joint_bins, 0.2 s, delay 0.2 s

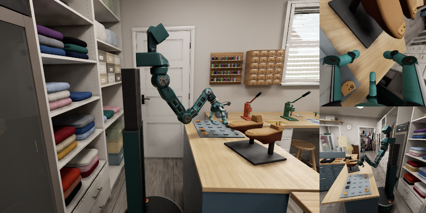R joints -24 29 110 -26 -107 138, 515 38 1069, 8 -67 -74, -81 -48 34, 69, tips 0 -45 153, 33 19 152, -39 23 152. Torso joints 737. Base. Camera 114 -1125 1433, -4 98 -21, 100 3 -2

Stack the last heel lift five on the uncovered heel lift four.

109 117 124 118 130 155 119 128 128 128 128 128 128 128 128 128 128 128 128 128
